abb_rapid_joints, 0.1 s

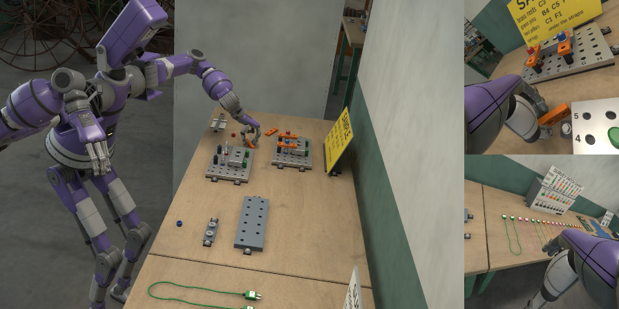R joints 145 93 -77 124 -98 102 -132, 375 -406 318, 0 0 -100, 92 -38 0, 96, tips 15 -12 123, 21 106 124, 4 106 125, -13 107 122. L joints 121 90 -115 117 41 -69 93, 426 466 30, 0 0 -100, -65 -76 0, 26, tips 15 -27 125, 24 -67 126, 6 -67 126, -10 -40 66. Torso joints 426. Base. Camera 1177 -1189 954, -39 78 -48, 87 48 7
T_ROB_R: MoveAbsJ [145.2,92.6,-77.5,123.8,-97.6,101.8,-131.9], vmax, fine, tool0;
T_ROB_R: g_MoveTo 96.0;
T_ROB_R: Set_thumb [15.0,-12.1,123.1];
T_ROB_R: Set_index [21.1,105.7,124.2];
T_ROB_R: Set_middle [4.0,106.3,125.3];
T_ROB_R: Set_ring [-12.5,106.7,121.6];
T_ROB_L: MoveAbsJ [120.8,89.5,-114.9,117.4,41.0,-69.1,92.8], vmax, fine, tool0;
T_ROB_L: g_MoveTo 25.8;
T_ROB_L: Set_thumb [15.1,-26.5,124.7];
T_ROB_L: Set_index [24.0,-67.3,125.9];
T_ROB_L: Set_middle [5.9,-67.3,125.6];
T_ROB_L: Set_ring [-10.1,-40.5,65.8];
Set_torso [426.4];
Set_base [0.0,0.0,0.0];

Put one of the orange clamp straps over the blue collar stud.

T_ROB_R: Set_thumb [14.9,-12.0,123.1];
T_ROB_L: MoveAbsJ [120.2,89.4,-115.1,117.2,40.6,-68.5,93.2], vmax, fine, tool0;
T_ROB_L: Set_thumb [15.0,-26.3,124.9];
T_ROB_L: Set_index [24.1,-67.2,125.9];
T_ROB_L: Set_middle [5.9,-67.4,125.6];
T_ROB_L: Set_ring [-10.1,-40.5,65.9];
Set_base [0.0,-0.1,0.0];
